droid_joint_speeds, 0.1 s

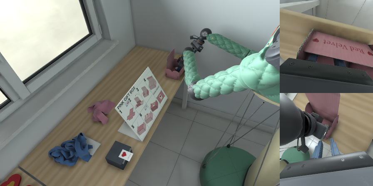R joints -1 24 8 104 -129 82 -49, 675 -409 889, 37 43 -82, 76 -65 0, 24. L joints 35 -12 -65 60 8 -75 69, 731 -328 777, 36 -1 -93, -10 99 -5, 43. Torso joints 907. Base. Camera 156 858 1802, 48 -53 -70, -80 -59 -10

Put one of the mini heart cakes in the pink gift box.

[0.00, 0.00, 0.00, 0.00, 0.00, 0.00, 0.00, 0.78, 0.00, 0.00, 0.00, 0.00, 0.00, 0.00, 0.00, 0.49, 0.000, 0.000, 0.000, 0.00]
